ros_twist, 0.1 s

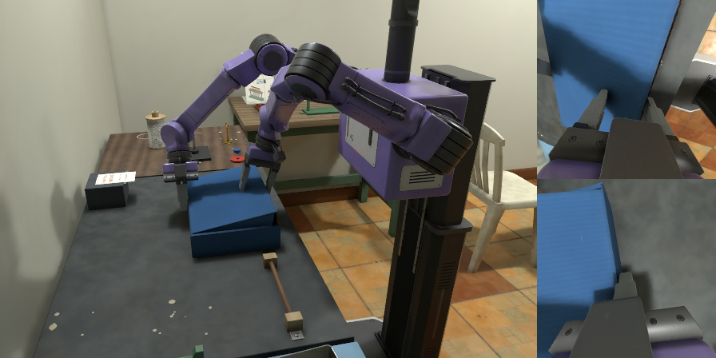R 589 -111 57, 0 50 -87, 100 1 0, 0. L 385 -115 95, 27 0 -96, -96 -1 -27, 66. Base. Camera 560 968 626, -18 -89 -42, -98 19 0

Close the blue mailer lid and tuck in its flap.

right_twist: {linear: {x: 0.000, y: 0.000, z: 0.000}, angular: {x: 0.00, y: 0.00, z: 0.00}}
right_gripper: {position: 0.000}
left_twist: {linear: {x: -0.015, y: -0.001, z: -0.010}, angular: {x: 0.01, y: 0.54, z: 0.00}}
left_gripper: {position: 0.065}
cmd_vel: {linear: {x: 0.000, y: 0.000}, angular: {z: 0.00}}
